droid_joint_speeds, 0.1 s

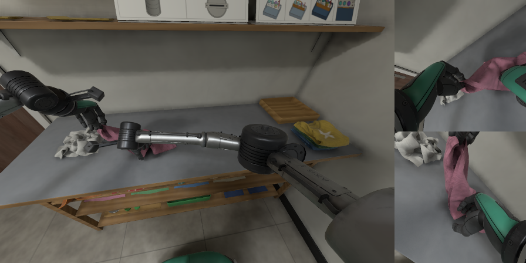R joints 79 1 -87 80 34 -76 72, 522 157 843, 2 0 -100, 98 20 2, 36, tips 15 21 125, 21 72 126, 4 72 125, -13 72 122, -28 75 109. L joints 78 66 -64 112 55 -74 51, 558 275 963, 3 1 -100, -99 -11 -3, 0, tips 16 -50 123, 25 -60 126, 3 -50 123, -12 -51 122, -28 -52 109. Torso joints 226. Base. Head -9 34. Camera 151 -13 1282, 72 -12 -68, -15 -99 2

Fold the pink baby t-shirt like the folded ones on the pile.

[-0.04, -0.05, -0.06, -0.12, -0.04, 0.10, 0.01, 0.63, 0.000, 0.000, 0.000, 0.000, 0.000, 0.000, 0.000, 0.000, 0.000, 0.000, 0.000, 0.000, 0.000, 0.000, 0.000, 0.00, 0.00, 0.00, 0.00, 0.00, 0.00, 0.00, 1.00, 0.000, 0.000, 0.000, 0.000, 0.000, 0.000, 0.000, 0.000, 0.000, 0.000, 0.000, 0.000, 0.000, 0.000, 0.000, -0.001, 0.000, 0.000, 0.00, 0.00, 0.00]
